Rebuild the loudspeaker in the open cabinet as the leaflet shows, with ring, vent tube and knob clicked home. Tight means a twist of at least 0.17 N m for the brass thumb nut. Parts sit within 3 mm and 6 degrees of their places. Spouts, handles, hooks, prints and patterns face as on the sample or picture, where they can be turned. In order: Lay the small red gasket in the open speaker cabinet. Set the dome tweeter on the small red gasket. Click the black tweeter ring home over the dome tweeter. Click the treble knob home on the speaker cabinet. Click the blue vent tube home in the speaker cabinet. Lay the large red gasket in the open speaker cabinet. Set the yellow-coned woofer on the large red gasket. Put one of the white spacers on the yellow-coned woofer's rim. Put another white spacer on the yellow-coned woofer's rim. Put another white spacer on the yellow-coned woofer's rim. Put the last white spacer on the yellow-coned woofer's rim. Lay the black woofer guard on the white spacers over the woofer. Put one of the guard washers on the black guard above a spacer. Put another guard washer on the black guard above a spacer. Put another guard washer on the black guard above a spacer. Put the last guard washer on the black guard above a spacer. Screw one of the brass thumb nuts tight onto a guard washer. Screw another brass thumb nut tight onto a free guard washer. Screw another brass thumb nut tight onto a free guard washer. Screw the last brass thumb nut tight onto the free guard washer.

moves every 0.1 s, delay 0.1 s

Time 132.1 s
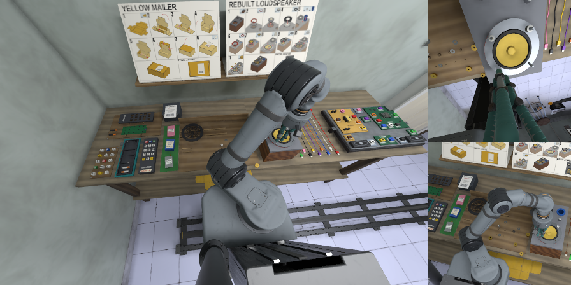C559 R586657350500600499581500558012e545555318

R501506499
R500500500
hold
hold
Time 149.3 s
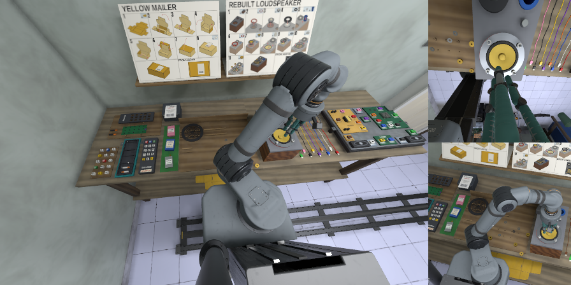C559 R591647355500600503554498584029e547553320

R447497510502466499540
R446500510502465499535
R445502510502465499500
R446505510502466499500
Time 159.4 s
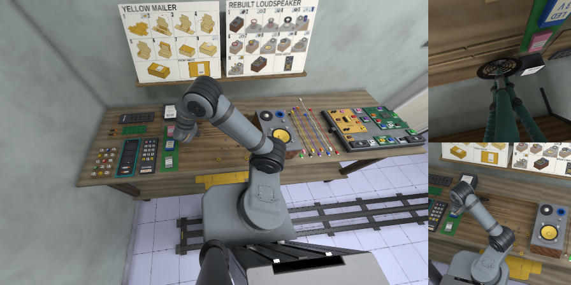C559 R466673386494571570417535457007e496569324

R507473488501503499500
R518473489502508498500
R527477491504512496500
R535481493506515495500
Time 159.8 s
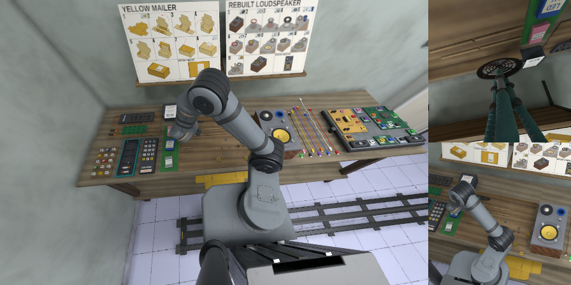C559 R473662381502569572414538466007e500561319

R539484494508517495500
R541485494509517496500
R541485495510517496500
R541484495511517496500
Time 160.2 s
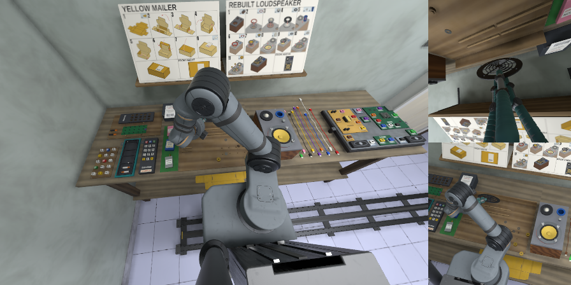C559 R490656378524559577411546492007e498560315

R542485494511517496500
R543486493510516496500
R544487493510517496500
R544489493509517497500
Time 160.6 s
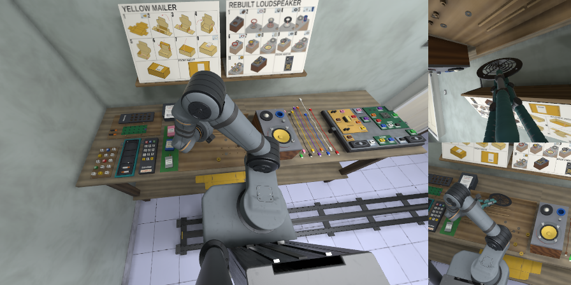C559 R508649375546546576416549521007e496561315

R545491492507518497500
R545494492505518497500
R545496491504519497500
R543498491503519497500e506508516
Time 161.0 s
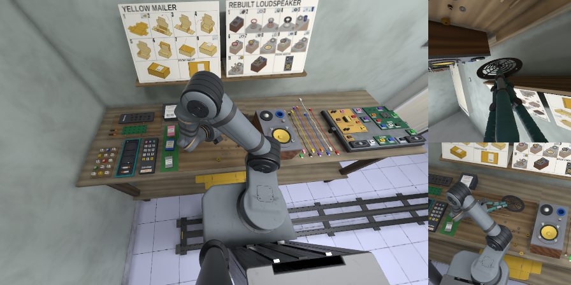C559 R527647372567537565427550547007e496563319

R541500491502519497500
R540501492502518496500
R539502492502518495500
R537503492502518494500
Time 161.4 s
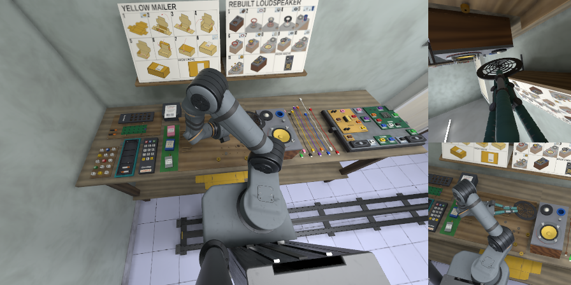C559 R545646368584531544446552566007e498567328

R537502491502518493500
R537502491503516492500
R537502492504515491500
R536502492504515490500
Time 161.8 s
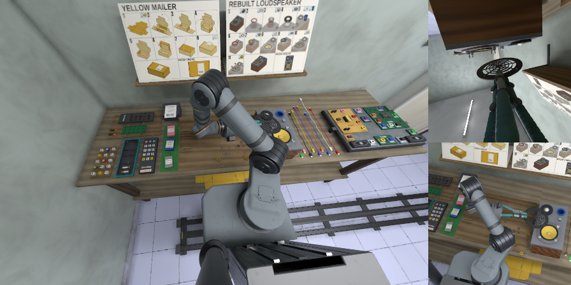C559 R561647364596519522471553579007e500576341

R536502492505514489500
R532502493505511489500
R528504494504509490500
R520511497502505494500
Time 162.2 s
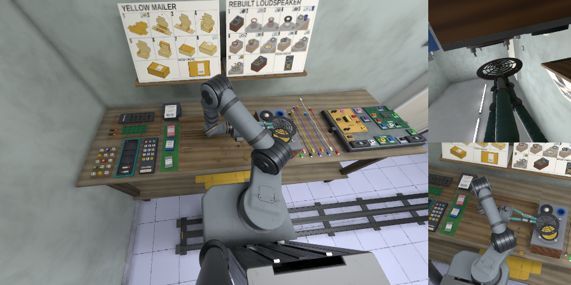C559 R574648361600504506493551586007e504585351

R514517499501502497500
R507516500
R503512500
R500509500
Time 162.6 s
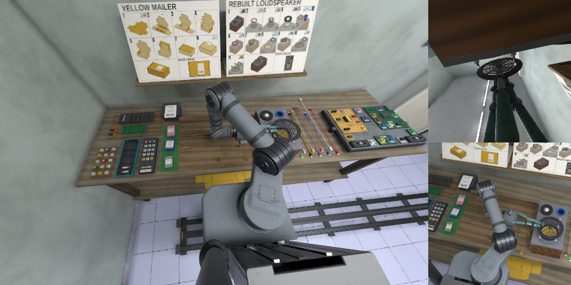C559 R579655361600499503498550587007e507597357

R500507500
hold
R500502500
Re502499496
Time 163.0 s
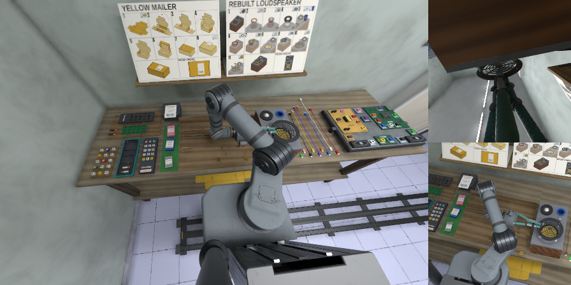C559 R579657361600500503498550587007e507599358

hold
R500499500
hold
hold
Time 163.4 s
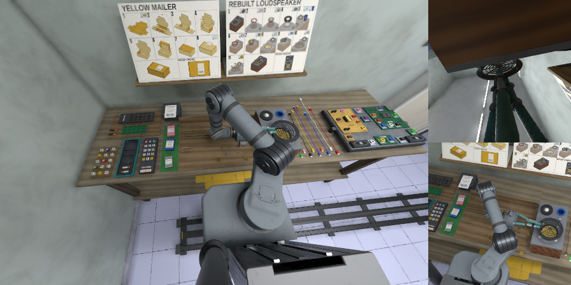C559 R579657361600500503498550587007e507599357

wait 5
R499504498500498500500
R499507497500497500500
R499509497500497501500
R499509498
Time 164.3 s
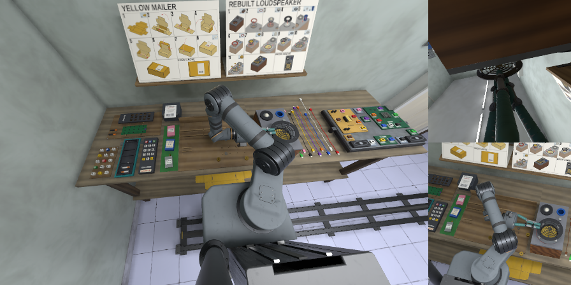C559 R579659360600499506495550587007e505601356

R499508499
R499507500
R500504500500500503500
R500501500500499505500
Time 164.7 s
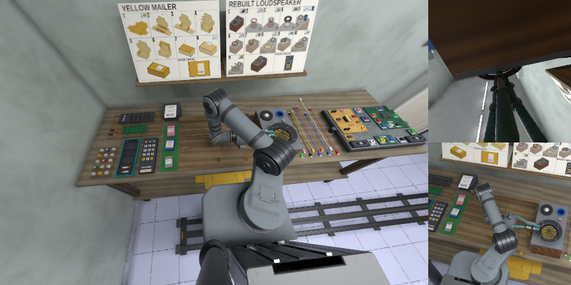C559 R579662360600501507494550587007e505602356

R500499499500500504500
hold
R500500501
hold
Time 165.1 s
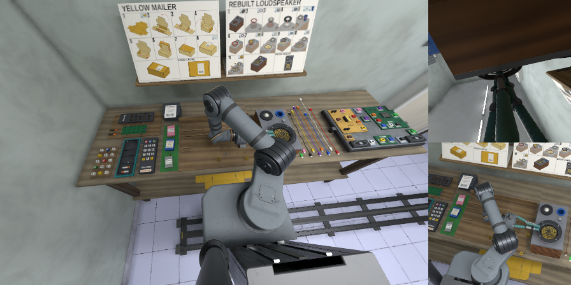C559 R579662360600506507491549587007e505599355

R500500500
hold
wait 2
R500500500500500500510
R500500500500500500507
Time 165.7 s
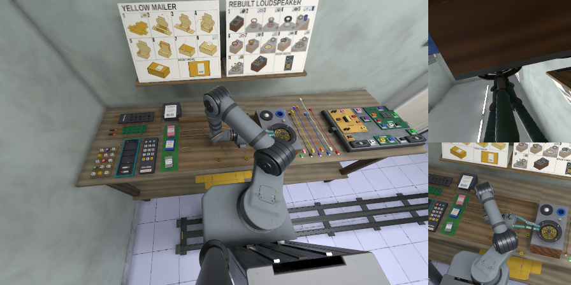C559 R579662360600505507491549587007e505599355

hold
hold
hold
hold
R495500500
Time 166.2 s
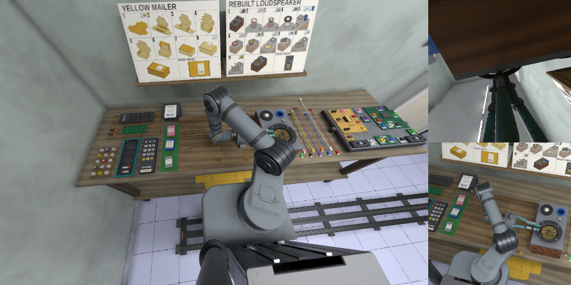C559 R579662360600505507491549587014e505600355

R491500499
R487499499
R485498499
R481495499
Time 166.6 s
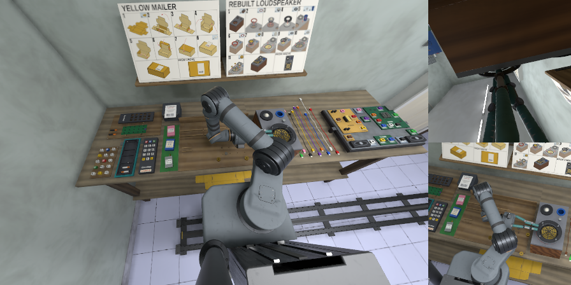C559 R575662360600505507491549587014e502599354

R480492499501500501500
R484488500504500504500e497479489
R490486502509501509512e511467486
R492490503516503518500
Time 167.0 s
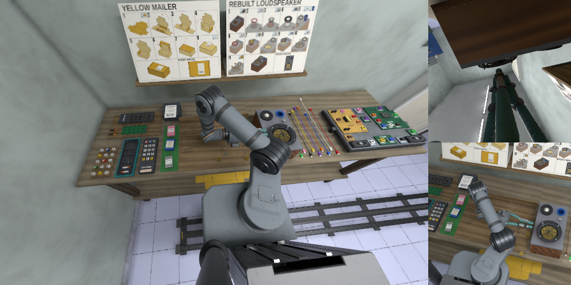C559 R567658360599510507489545589014e501591349

R490496506522506525500
R487501507526511530500
R485506508528515533500
R485511508528518534500
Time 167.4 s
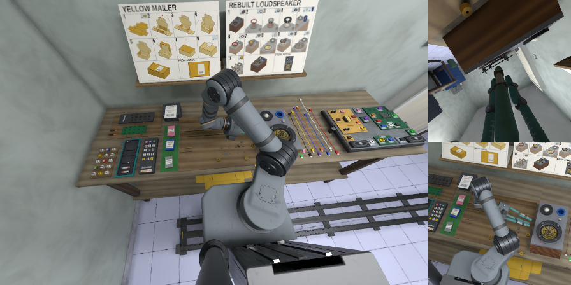C559 R562657362589545505490508599026e517568340

R484514508526522534500
R483518508522526535500
R482521509518528535500
R482526509515531535500
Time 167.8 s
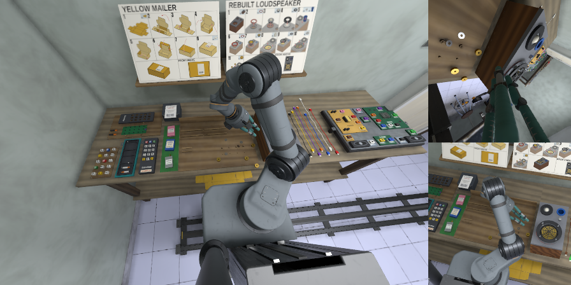C559 R555664366557582503529476592026e538558333

R482530507511532534500
R483533507507530531500
R486535506504525526500
R491535505502518518500
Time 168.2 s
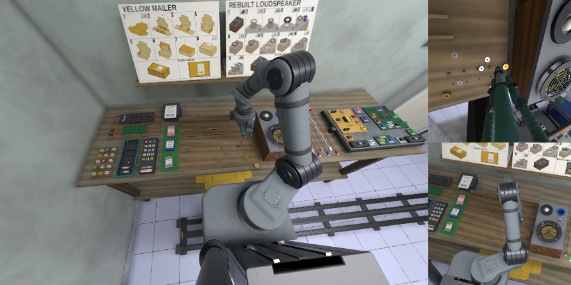C559 R547676369515599501575488565026e553560334

R496532503500511511500
R498524501499505506500
R499515499500502503500
R499507498500501502500
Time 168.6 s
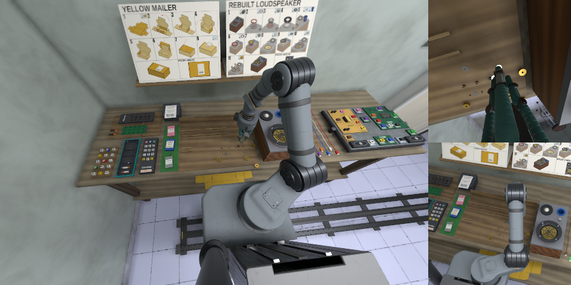C559 R545687371501600500585499553026e555565339

hold
R500501500
hold
hold
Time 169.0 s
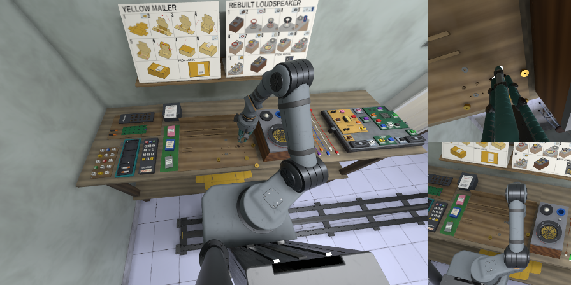C559 R545689370500600500585500552026e555566340

hold
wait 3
R501505501
R502511502
R502516503
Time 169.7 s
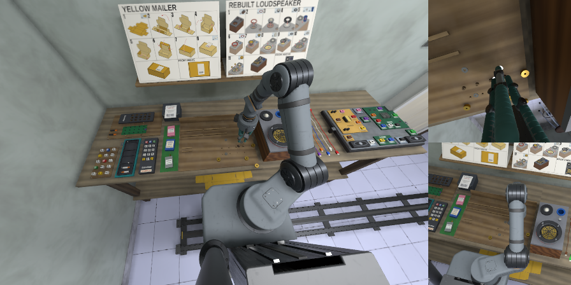C559 R545691371500600500585500552026e555568341

R502517503e500513507
R502514502e501512504
R501510500
hold
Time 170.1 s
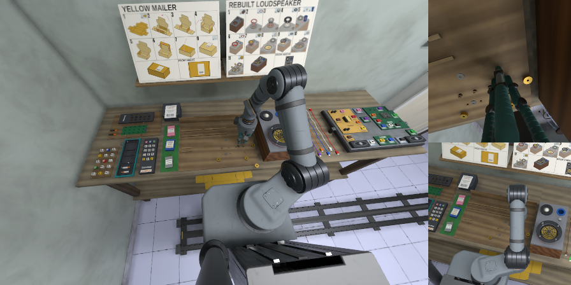C559 R546697372500600500585500552026e555573344

R499502500
hold
hold
R500502500500499500490
R500502500500499500490
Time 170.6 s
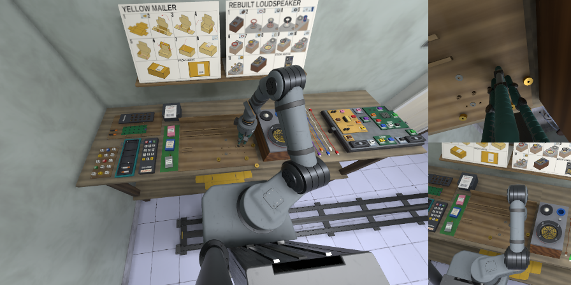C559 R546697372500600500585500552026e555573344

R500502500500500500490
R500502501500500500488
hold
hold
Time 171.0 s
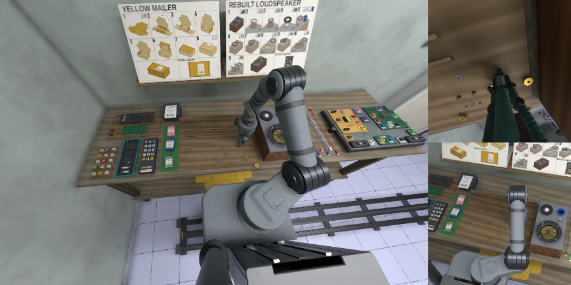C559 R546698372500600500585500553017e555573344

hold
R499501500
hold
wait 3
R500495500
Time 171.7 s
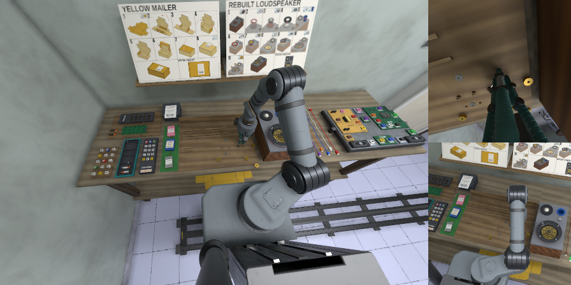C559 R546698372500600500585500553016e555573344

R500488500
R502475500
R505463500
R510455501
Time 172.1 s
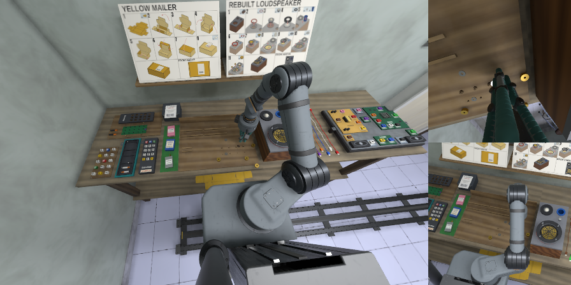C559 R547690371500600501585500553016e556568341

R515453500
R521453500
R526455500
R532458501
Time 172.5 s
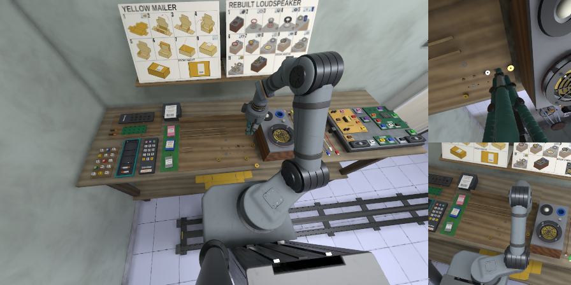C559 R554669372499600501585500553016e563557330

R536462501
R540467501
R542473501
R540483501
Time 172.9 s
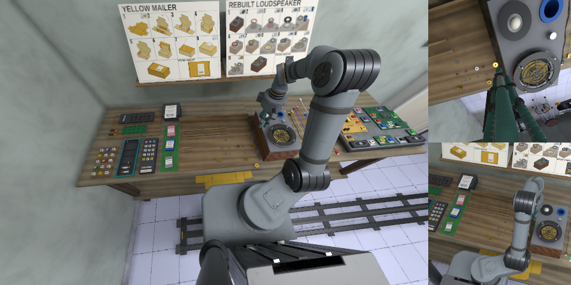C559 R572652372499600501585500553016e573550320

R534494501
R523505500
R513511500
R506512500
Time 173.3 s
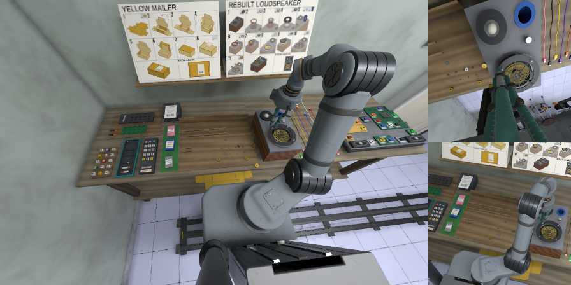C559 R582653372499600500585500553016e578551320

R502509500
R500507500
R500506500
R500504500
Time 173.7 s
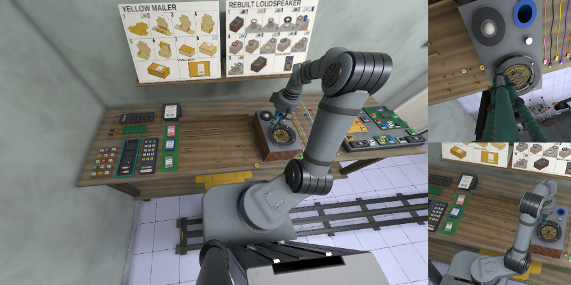C559 R583656372500600501585500553016e578552322

hold
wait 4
R500501500
R501503500
R502504500
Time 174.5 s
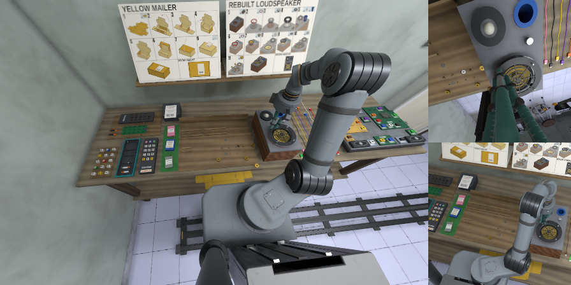C559 R583657372500600501585500553016e579552322

R501504501
R500504501
R500505500
R500505500
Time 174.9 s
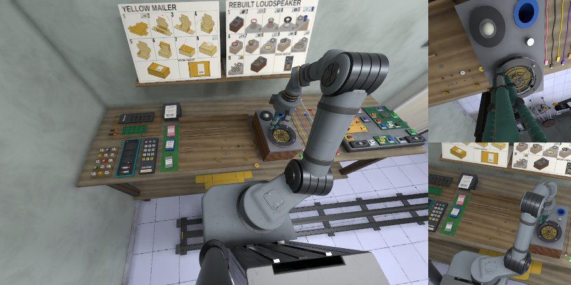C559 R583659372500600500585500553016e579553323

R500504500
R500504500
R500505500
hold
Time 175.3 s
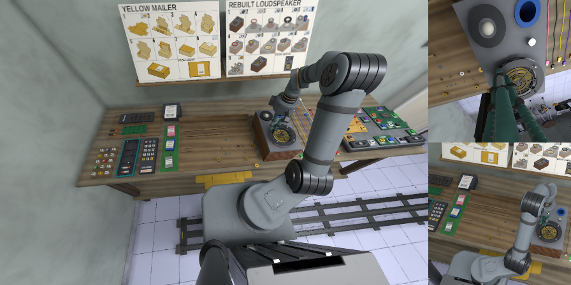C559 R583661372500600501585500553016e579554324

R500500500
hold
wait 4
R500500500500500500510
R500500500500500500509
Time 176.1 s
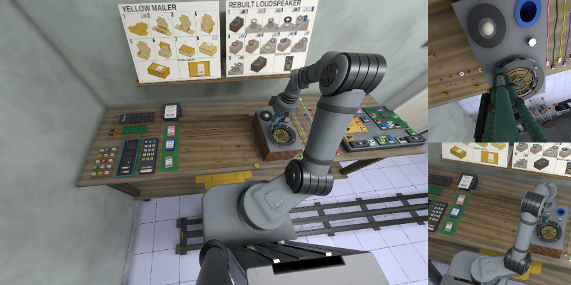C559 R583661372500600501585500553017e579554324

hold
hold
hold
hold
R499495500
